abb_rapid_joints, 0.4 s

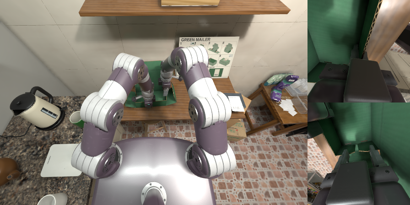R joints -14 47 16 80 0 36 -81, 512 -74 86, 1 0 -100, 100 10 1, 65. L joints -23 46 26 89 0 19 -62, 425 36 15, 0 0 -100, -100 -10 0, 8. Torso joints 843. Base. Head 0 60. Camera 6 0 792, 50 0 -87, 0 -100 0
T_ROB_R: MoveAbsJ [-14.3,47.2,16.1,79.7,-0.3,36.4,-81.0], vmax, fine, tool0;
T_ROB_R: g_MoveTo 64.6;
T_ROB_L: MoveAbsJ [-22.7,46.2,25.8,89.1,0.1,19.0,-61.8], vmax, fine, tool0;
T_ROB_L: g_MoveTo 7.6;
Set_torso [843.2];
Set_base [0.0,0.0,0.0];
Set_head [0.0,60.1];

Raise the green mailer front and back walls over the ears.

T_ROB_R: MoveAbsJ [-14.4,47.2,17.0,80.7,0.3,35.6,-81.2], vmax, fine, tool0;
T_ROB_R: g_MoveTo 52.4;
T_ROB_L: MoveAbsJ [-22.6,47.3,25.7,88.2,0.6,19.3,-62.0], vmax, fine, tool0;
T_ROB_L: g_MoveTo 7.7;
Set_torso [842.2];
Set_base [0.0,0.1,0.0];
